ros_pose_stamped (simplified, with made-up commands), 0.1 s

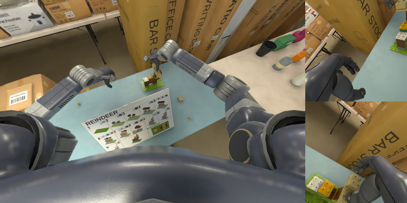R 601 -15 949, 2 2 -100, 94 35 2, 61, tips 15 9 124, 24 84 126, 6 84 126, -10 40 63, -22 39 56. L 474 251 944, 0 -1 -100, -100 7 0, 44, tips 15 -17 124, 23 -76 126, 6 -76 125, -10 -41 66, -22 -39 60. Base. Head 0 66. Camera 93 1 1508, 40 0 -91, 0 -100 0
right_pose: {position: {x: 0.6014, y: -0.0148, z: 0.9491}, orientation: {x: 0.571, y: 0.821, z: 0.012, w: 0.001}}
right_gripper: {position: 0.0606}
right_thumb: {thumb_x: 0.0153, thumb_y: 0.0088, thumb_z: 0.1244}
right_index: {index_x: 0.0239, index_y: 0.0844, index_z: 0.1257}
right_middle: {middle_x: 0.0058, middle_y: 0.0844, middle_z: 0.1256}
right_ring: {ring_x: -0.0097, ring_y: 0.0404, ring_z: 0.0631}
right_little: {little_x: -0.0216, little_y: 0.0392, little_z: 0.0564}
left_pose: {position: {x: 0.4737, y: 0.2513, z: 0.9437}, orientation: {x: 0.682, y: -0.732, z: 0.004, w: 0.002}}
left_gripper: {position: 0.0436}
left_thumb: {thumb_x: 0.0152, thumb_y: -0.0174, thumb_z: 0.1245}
left_index: {index_x: 0.0234, index_y: -0.0760, index_z: 0.1255}
left_middle: {middle_x: 0.0063, middle_y: -0.0758, middle_z: 0.1253}
left_ring: {ring_x: -0.0100, ring_y: -0.0405, ring_z: 0.0659}
left_little: {little_x: -0.0217, little_y: -0.0391, little_z: 0.0595}
base: {forward: 0.0000, left: 0.0000, turn_left: 0.000}
head: {pan: 0.000, tilt: 1.152}

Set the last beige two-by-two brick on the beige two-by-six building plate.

right_pose: {position: {x: 0.6015, y: -0.0148, z: 0.9492}, orientation: {x: 0.571, y: 0.821, z: 0.012, w: 0.001}}
right_gripper: {position: 0.0610}
right_thumb: {thumb_x: 0.0153, thumb_y: 0.0095, thumb_z: 0.1244}
right_index: {index_x: 0.0239, index_y: 0.0847, index_z: 0.1257}
right_middle: {middle_x: 0.0058, middle_y: 0.0846, middle_z: 0.1256}
right_ring: {ring_x: -0.0097, ring_y: 0.0405, ring_z: 0.0658}
right_little: {little_x: -0.0205, little_y: 0.0386, little_z: 0.0592}
left_pose: {position: {x: 0.4738, y: 0.2514, z: 0.9435}, orientation: {x: 0.682, y: -0.732, z: 0.004, w: 0.002}}
left_gripper: {position: 0.0437}
left_thumb: {thumb_x: 0.0149, thumb_y: -0.0168, thumb_z: 0.1245}
left_index: {index_x: 0.0234, index_y: -0.0762, index_z: 0.1256}
left_middle: {middle_x: 0.0062, middle_y: -0.0756, middle_z: 0.1251}
left_ring: {ring_x: -0.0100, ring_y: -0.0406, ring_z: 0.0656}
left_little: {little_x: -0.0214, little_y: -0.0391, little_z: 0.0596}
base: {forward: -0.0001, left: 0.0001, turn_left: 0.000}
